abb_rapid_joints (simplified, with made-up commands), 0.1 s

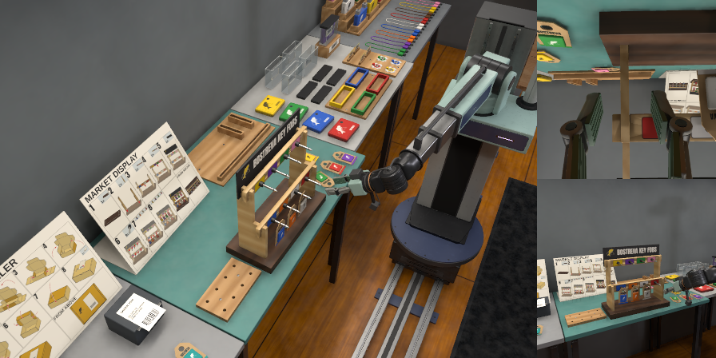R joints 12 83 89 88 -58 -79 -91, 660 -321 918, -4 -84 -54, 100 -3 -2, 48. Torso joints 626. Base. Camera 1893 95 2148, -64 -35 -68, -48 88 0
MoveAbsJ [11.8,83.2,88.6,88.2,-58.0,-78.6,-90.6], v10, fine, tool0;
g_MoveTo 48.2;
Set_torso [625.5];
Set_base [0.0,0.0,0.0];

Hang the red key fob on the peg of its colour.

MoveAbsJ [19.7,87.4,58.0,57.7,-40.4,-77.2,-103.0], v1500, fine, tool0;
Set_base [0.1,0.0,0.0];
